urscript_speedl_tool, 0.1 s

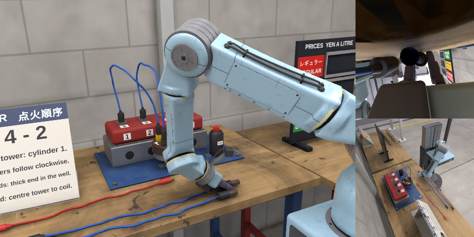R 128 473 829, 70 64 31, -40 0 92, 22. Base. Camera 489, -1 29 96, 100 4 0

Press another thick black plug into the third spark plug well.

speedl(in_tool([-0.134, 0.030, -0.052, 0.03, 0.39, 0.17]), a=5)
rq_move(255)
set_base([0.000, 0.000, 0.00])
